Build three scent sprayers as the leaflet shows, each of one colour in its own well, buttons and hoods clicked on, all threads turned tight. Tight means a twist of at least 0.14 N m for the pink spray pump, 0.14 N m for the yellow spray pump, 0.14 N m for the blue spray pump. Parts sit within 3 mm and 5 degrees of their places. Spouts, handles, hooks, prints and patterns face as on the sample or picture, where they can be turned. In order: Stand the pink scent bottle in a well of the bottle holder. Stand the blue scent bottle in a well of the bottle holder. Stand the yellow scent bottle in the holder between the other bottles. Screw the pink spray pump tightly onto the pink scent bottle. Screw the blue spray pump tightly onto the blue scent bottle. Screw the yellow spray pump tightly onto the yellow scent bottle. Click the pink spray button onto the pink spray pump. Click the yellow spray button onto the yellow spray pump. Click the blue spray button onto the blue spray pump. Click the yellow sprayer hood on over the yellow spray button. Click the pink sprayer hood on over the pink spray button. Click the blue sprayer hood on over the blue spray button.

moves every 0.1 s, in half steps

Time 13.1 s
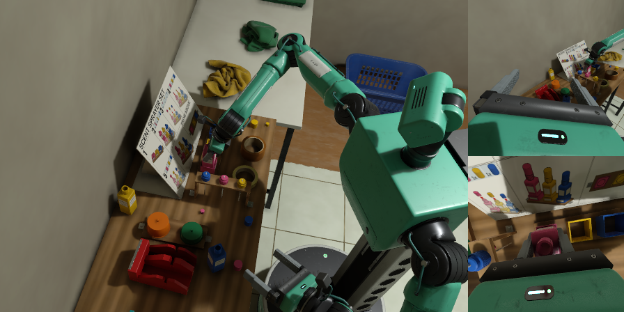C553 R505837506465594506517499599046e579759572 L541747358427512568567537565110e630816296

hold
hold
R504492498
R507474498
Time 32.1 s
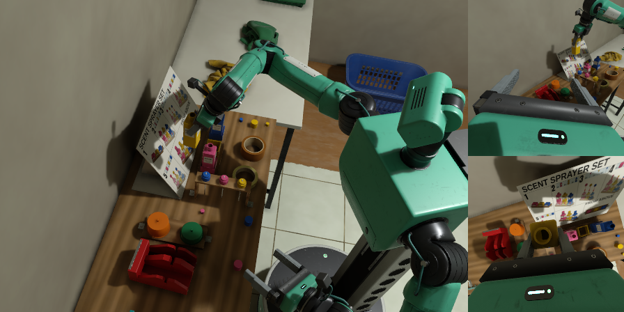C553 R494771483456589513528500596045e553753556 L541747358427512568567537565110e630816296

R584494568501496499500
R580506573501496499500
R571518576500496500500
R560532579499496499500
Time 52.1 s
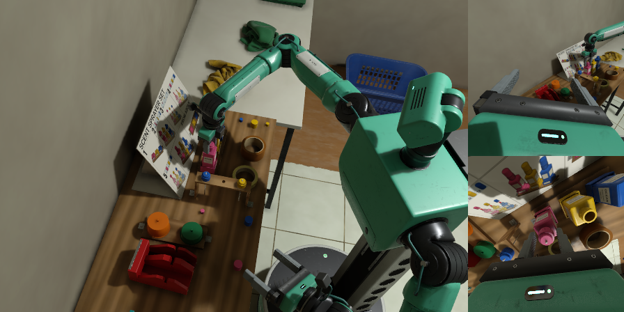C553 R508825505500600500538500592043e573758570 L541747358427513568567537565110e630816296

R503496500501398501500
R503498500501398501500
R503498497500396500500
R501498499499396501500
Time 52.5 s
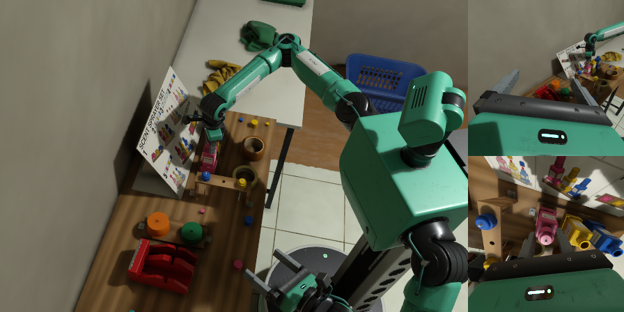C553 R508824505500600501463499593043e573757570 L541747358427512568567537565110e630815296

R501498499499398501500
R503498500500398500500
R503498500500396500500
R501498499500396500500e497496500
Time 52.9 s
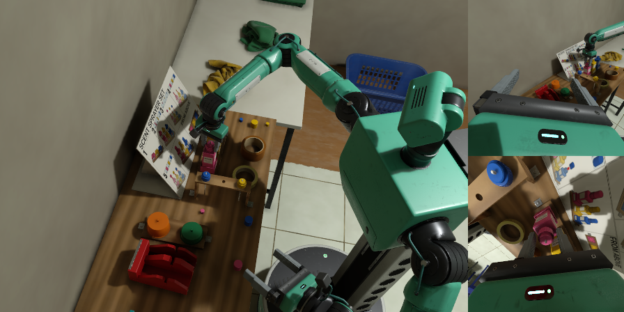C553 R508825505500600500409500541043e574757570 L541747358427512568567537565110e630815296

R503498500500396500500
R503496500500398500500
R504498498500398500500
R503498500500396500500
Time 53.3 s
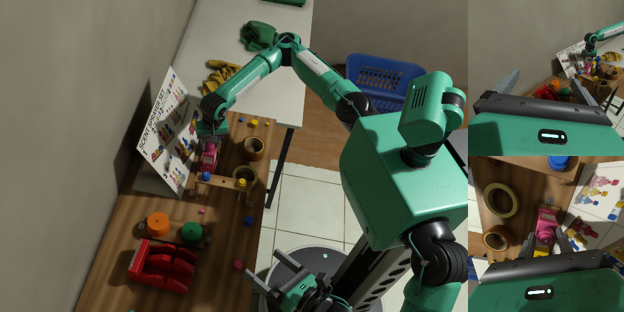C553 R508824505500600500406500466043e573756570 L541747358427512568567537565110e630815296

R501498499500396500500
R501498499500398500500
R501498499499396501500
R503498500499396501500
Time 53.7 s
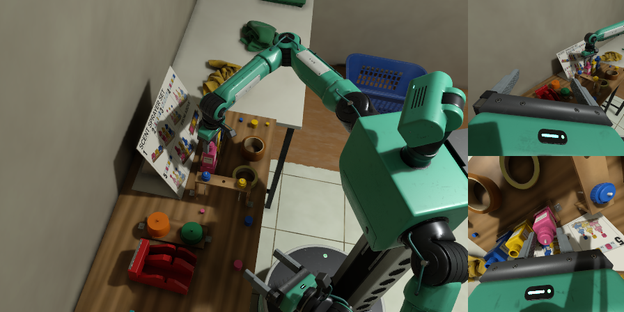C553 R508824505500600500457500410043e573756570 L541747358427512568567537565110e630815296

R503498500500398500500
R503498500500404500500e496498499
R501498499500438500500
hold
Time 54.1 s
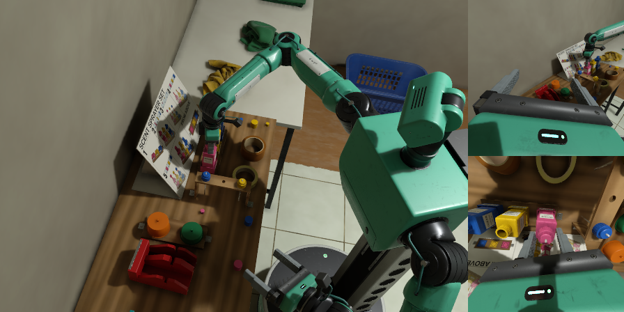C553 R508824505500600500510500401043e573756570 L541747358427512568567537565110e630816296

hold
R503498500501500501500
hold
R503498500500500500500
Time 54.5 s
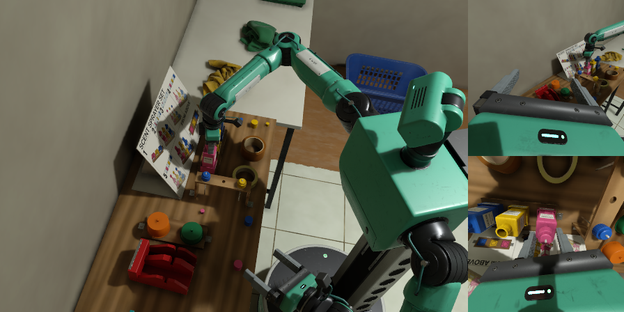C553 R508824505500600501511501401043e573756570 L541747358427512568567537565110e630816296

hold
R503498500500504500460
R503498500500522500460
R503498500500544500460
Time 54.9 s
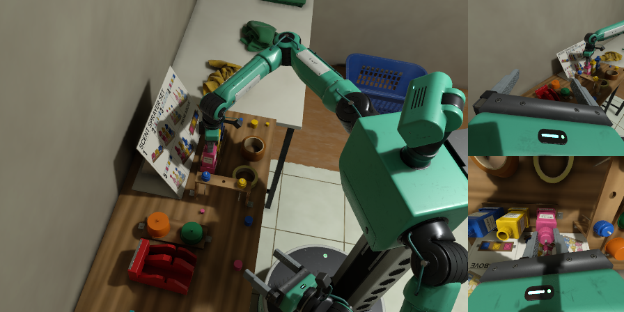C553 R508824505500600500499500400030e573756570 L541747358427512568567537565110e630816296

R503498497500572500490
R503498497500592500490
R501498499500600500490
R501498499500602500500
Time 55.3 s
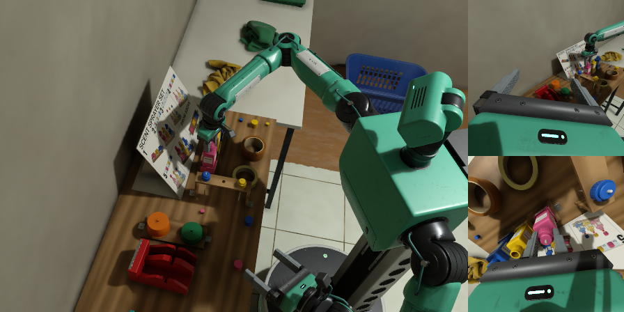C553 R508825505500600500437501422030e573756570 L541747358427512568567537565110e630816296

R501498499500604500500e496496499
R504498498500604500500
R503498500500604500500
R503498500500602500500
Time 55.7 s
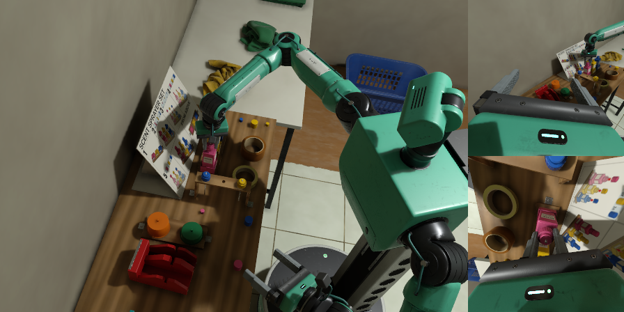C553 R508825505500600500401500489030e573756570 L541747358427512568567537565110e630816296

R501498499500602500500
R503498497500604500500
R503498497500604500500
R504498498500604500500
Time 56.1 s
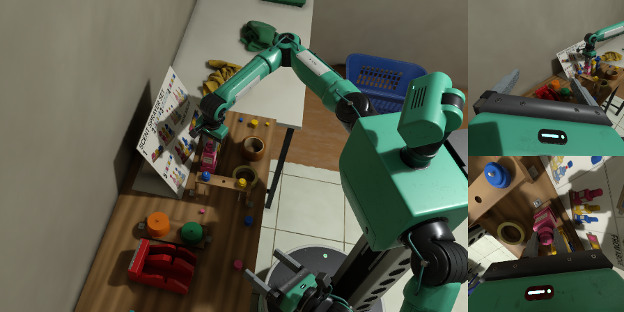C553 R508825505500600501420500561030e573757570 L541747359427512568567537565110e630816296

R503498500500604500500
R503498500500604500500
R501498499499602499500
R503498497500604500500
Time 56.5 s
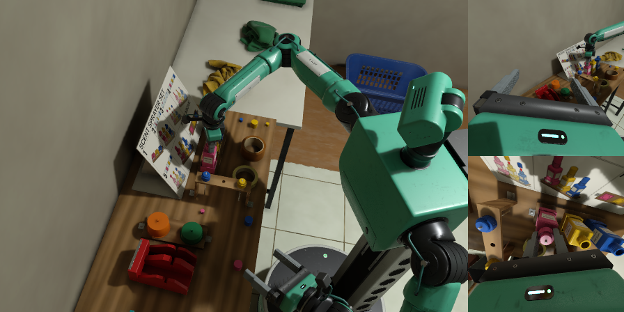C553 R508825505500600500485500599030e574757570 L541747358427512568567537565110e630816296

R503498497500604500500e496496499
R503498497500604500500
R501498499499602499500
R501498499500604500500
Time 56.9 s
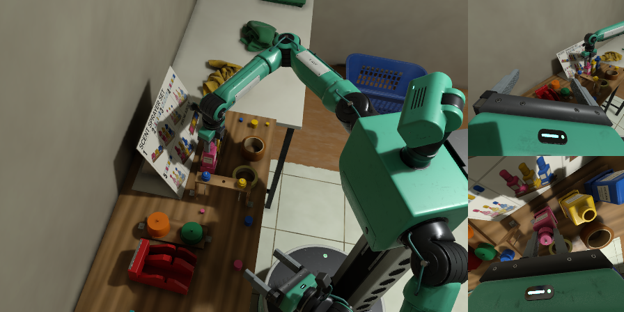C553 R508825505501600501558499582030e573757570 L541747358427512568567537565110e630816296

R504498498500606500500
R504498498499604501500
R501498499499602501500
R501498499500602500500
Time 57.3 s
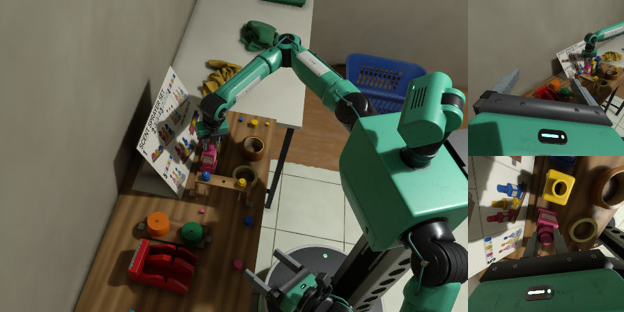C553 R508825505500600501598500518030e574758570 L541747359427512568567537565110e630816296

R501498499500602500500
R501498499500596500500
R501498499500560500500
R501498499499524501500
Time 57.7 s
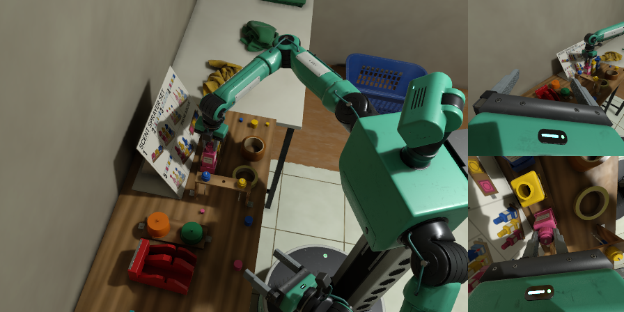C553 R508825505501600501593500463030e573758570 L541747358427512568567537565110e630816296

hold
hold
R503498497500478500513
R503498497500452500500
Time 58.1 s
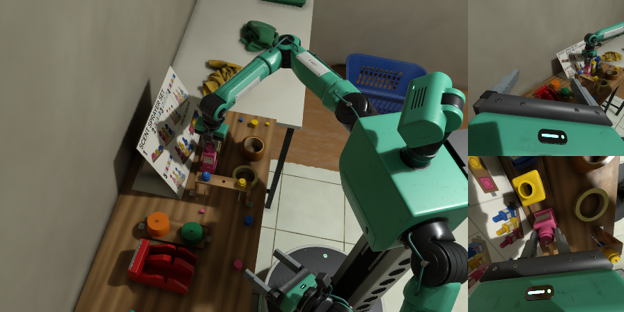C553 R508825505501600501596500473043e573759570 L541747358427512568567537565110e630816296

R503498500499428501500
R503496500499408501500
R503496500500398500500e496494499
R501498499500396500500
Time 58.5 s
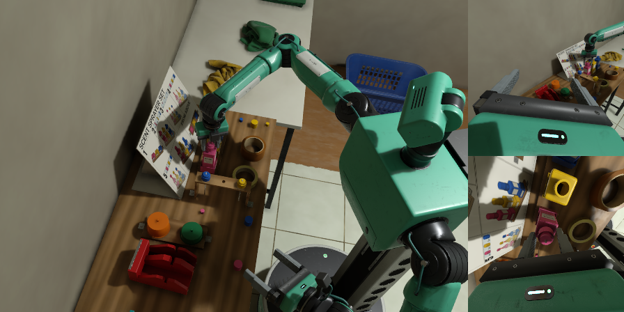C553 R508825505501600500592499540043e573758570 L541747359427512568567537565110e630816296

R501498499499398501500
R503500500499398501500
R503498500501396501500
R503498500501396501500
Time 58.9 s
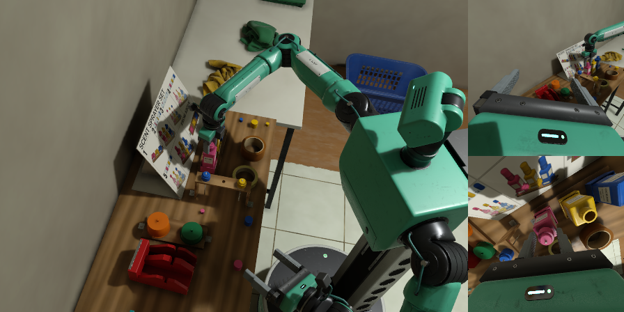C553 R508825505500600501539499592043e573757570 L541747358427512568567537565110e630816296

R501498499500396500500
R503498500500396500500
R503498500500396500500
R503498500499396501500
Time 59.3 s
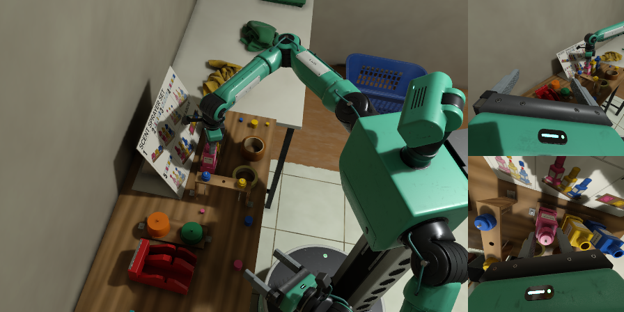C553 R508825505500600501464500593043e573757570 L541747358427512568567537565110e630816296

R501498499499396501500
R501496499500396500500
R503496500500398500500e494496497
R503498500500396500500
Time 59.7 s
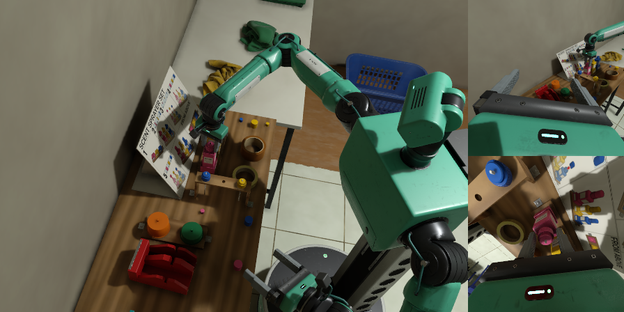C553 R508825505500600500409500542043e573757570 L541747358427512568567537565110e630816296

R501498499500396500500
R503498497500396500500
R503498500499396501500
R503498500499398501500
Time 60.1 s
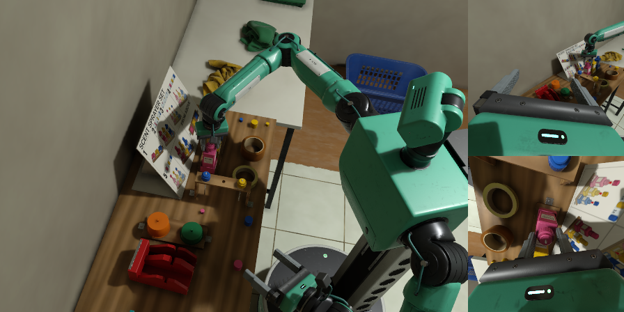C553 R508825505500600500406500466043e573757570 L541747358427512568567537565110e630816296

R503498500500398500500
R501498499500398500500
R501498499500396500500
R503498500500396500500e496494499
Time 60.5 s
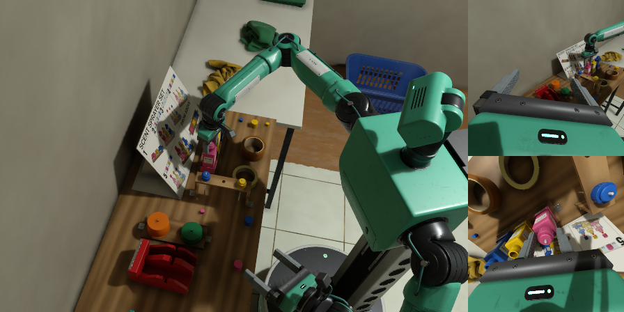C553 R508825505501600500455500410043e573757570 L541747358427512568567537565110e630816296

R503498500500396500500
R503496500500402503500
R503498500499440501500
R501496499500478500500
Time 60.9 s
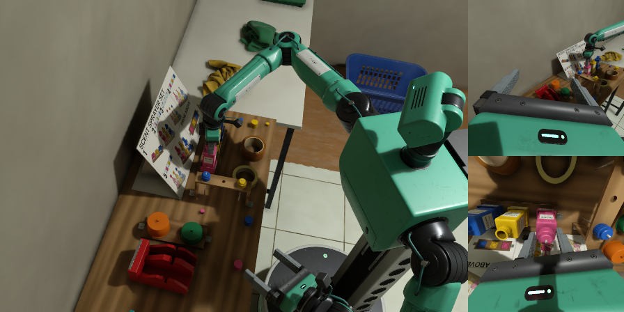C553 R508825505500600500510500400043e573756570 L541747358427512568567537565110e630816296

R501498499
hold
R503498500500504500460
R503498500500522500460
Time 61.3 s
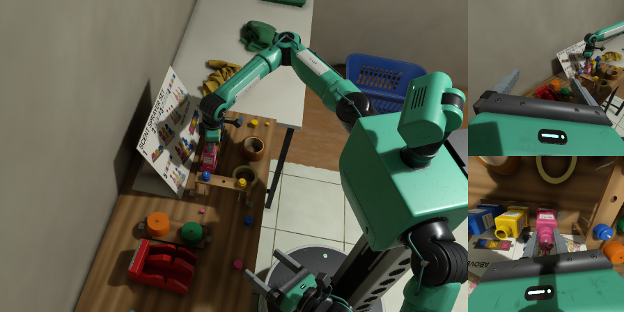C553 R508825505500600500507500400030e573756570 L541747358427512568567537565110e630816296

R503498500500544500469
R501498499500570500500
R501498499500590500500
R503498500500598500500
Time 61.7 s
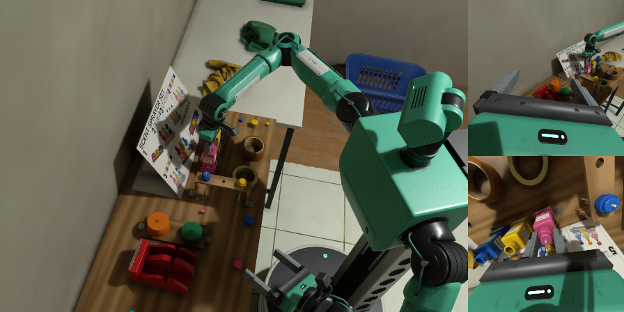C553 R508825505500600500453500412030e573756570 L541747358427512568567537565110e630816296

R503498500500600500500
R504498498500600500500
R503498497501602499500
R503498497501602499500
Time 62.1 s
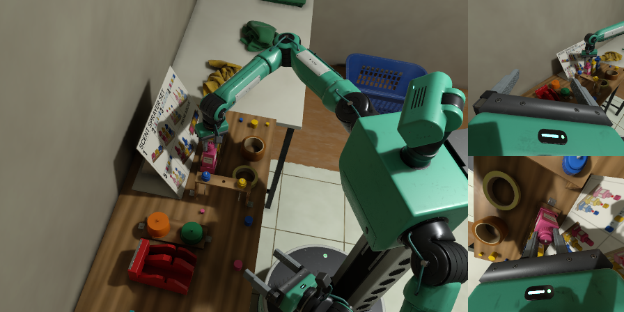C553 R508825505500600501406500466030e573757570 L541747359427512568567537565110e630816296

R503498500500602500500e494496497
R503498500500602500500
R503498500499602499500
R504498498499602499500
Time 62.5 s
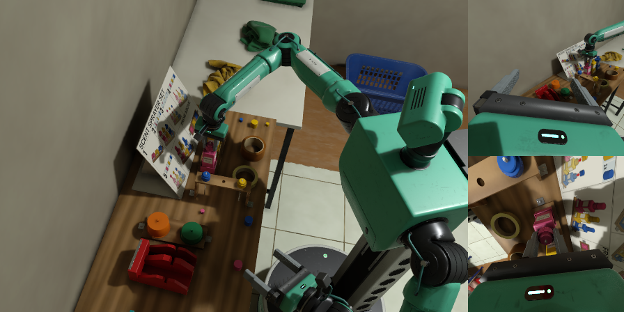C553 R508825505500600500408500540030e573756570 L541747358427513568567537565110e630816296

R504498498500602500500
R503498497500604500500
R501498499499602499500
R503498500500604500500
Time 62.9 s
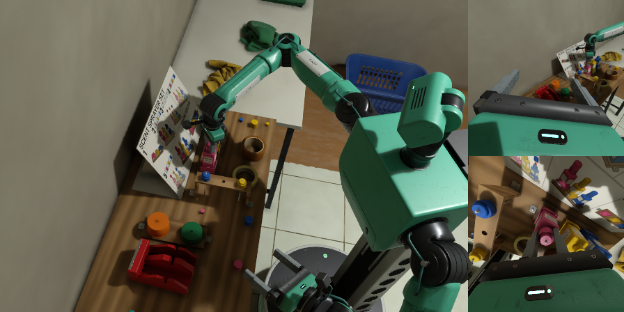C553 R508825505500600500459500591031e573757570 L541747358427512568567537565110e630816296

R504498498500598500500
R504498498500564500500
R501498499500524500500
hold
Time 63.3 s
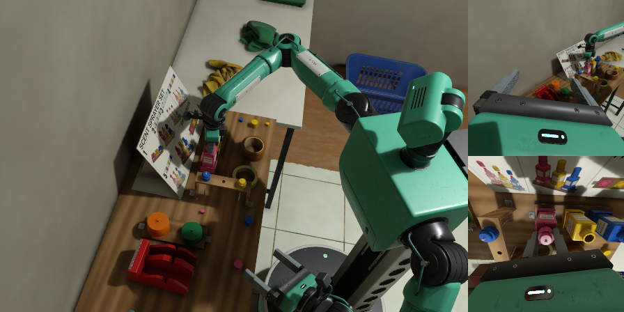C553 R508825505500600501495499600030e573757570 L541747358427512568567537565110e630816296

hold
R501498499500502500520
hold
hold
hold
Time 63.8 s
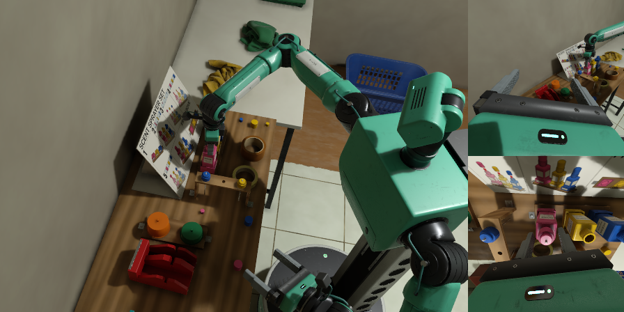C553 R508825505500600501496499600050e573757570 L541747358427513568567537565110e630816296

R503488500
R503468500
R503446494500492500500
R501428487500476500500
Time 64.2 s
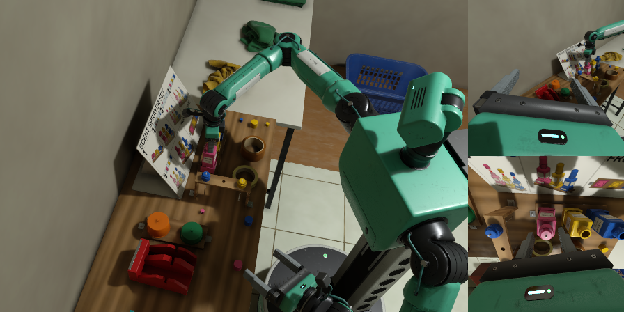C553 R508819505500600500494500600050e573756570 L541747359427512568567537565110e630816296

R501432470500456500500
R499446449500438500500
R497466434500428500500e450512469
R495484427500426500500e445518462
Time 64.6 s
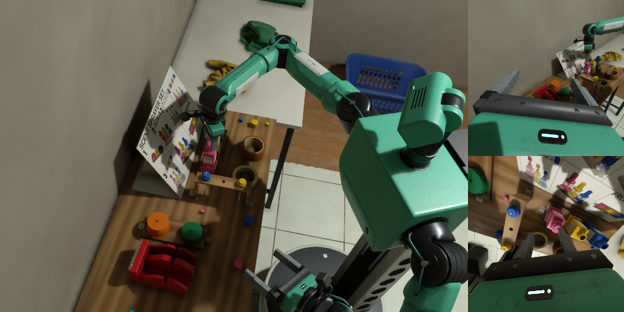C553 R507808495500600500454500589050e567757566 L541747358427512568567537565110e630816296

R498496424500424500500e442526454
R499510425500426500500e448526456
R498524432500426500500
R497538442499428501500
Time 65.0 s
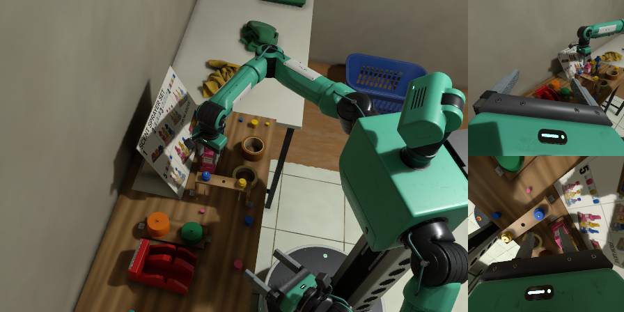C553 R506810479500600501413500550050e556762557 L541747358427512568567537565110e630816296

R500542459499440501500
R501536479500456500500
R501524493500472500500
hold
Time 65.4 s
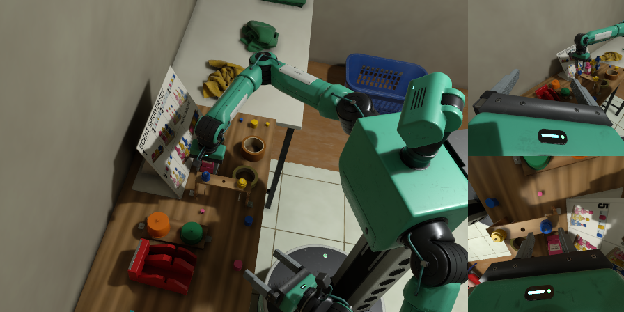C553 R506818473500600501401500517050e553766553 L541747358427512568567537565110e630816296

hold
R503498500
hold
R503506500
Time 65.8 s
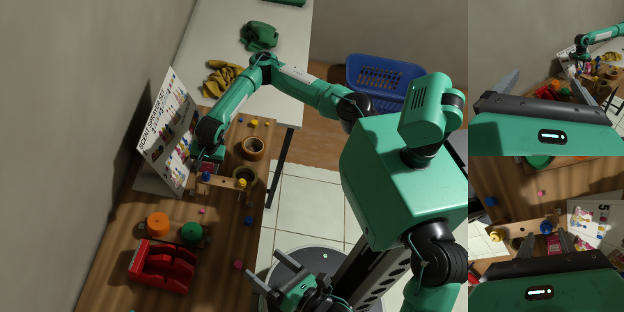C553 R506819473500600501401500517050e553766553 L541747358427512568567537565110e630816296

R503516500
R503528500
R500536500
R500536500
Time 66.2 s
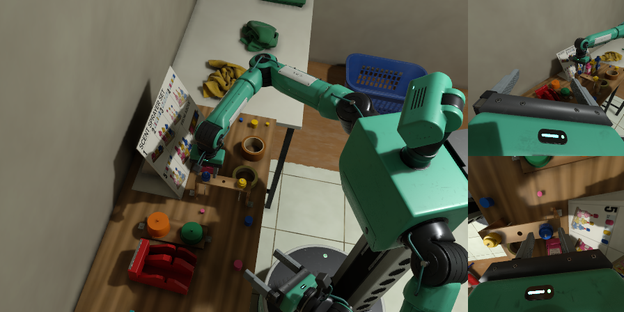C553 R506825474500600501401500517050e553768553 L541747358427512568567537565110e630816296

R503530500
R503518500
R503506500
hold
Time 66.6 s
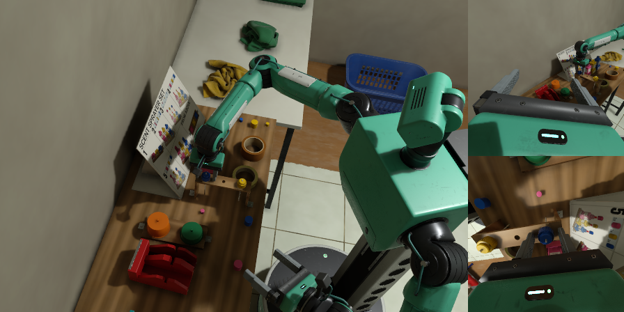C553 R506829474500600501401500517050e554770553 L541747358427512568567537565110e630816296

hold
R501498499500500500460
R501498499500500500460
R503498500501500501460
R503498500501500501490
